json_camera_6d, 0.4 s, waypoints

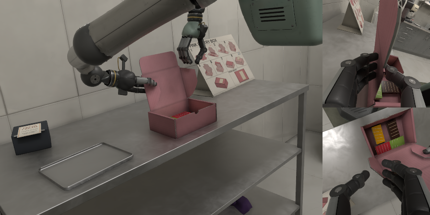R 124 -190 1208, -5 98 17, -91 3 -42, 26, tips 0 -23 145, 23 20 146, 0 20 147, -23 20 147. L -40 -87 1152, 83 9 55, 56 -9 -82, 4, tips 0 17 143, 23 -4 145, 0 -4 146, -23 -5 145. Base. Camera 1214, -10 -95 -29
{"right": {"position": [0.124, -0.190, 1.208], "rotation": [0.421, 0.176, -0.890, -0.906, 0.031, -0.423], "gripper": 0.026, "thumb": [0.000, -0.023, 0.145], "index": [0.023, 0.020, 0.146], "middle": [0.000, 0.020, 0.147], "ring": [-0.023, 0.020, 0.147]}, "left": {"position": [-0.040, -0.087, 1.152], "rotation": [0.026, -0.992, 0.122, 0.561, -0.086, -0.823], "gripper": 0.004, "thumb": [0.000, 0.017, 0.143], "index": [0.023, -0.004, 0.145], "middle": [0.000, -0.004, 0.146], "ring": [-0.023, -0.005, 0.145]}, "base": [0.000, 0.000, 0.000]}

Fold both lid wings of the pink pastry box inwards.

{"right": {"position": [0.164, -0.195, 1.239], "rotation": [-0.037, -0.283, -0.959, -0.969, -0.223, 0.103], "gripper": 0.052, "thumb": [0.000, -0.036, 0.145], "index": [0.023, 0.034, 0.146], "middle": [0.000, 0.034, 0.147], "ring": [-0.023, 0.034, 0.147]}, "left": {"position": [-0.039, -0.088, 1.153], "rotation": [0.027, -0.992, 0.123, 0.560, -0.087, -0.824], "gripper": 0.000, "thumb": [0.000, 0.007, 0.139], "index": [0.023, 0.000, 0.143], "middle": [0.000, 0.003, 0.143], "ring": [-0.023, 0.002, 0.142]}, "base": [0.000, 0.000, -0.001]}
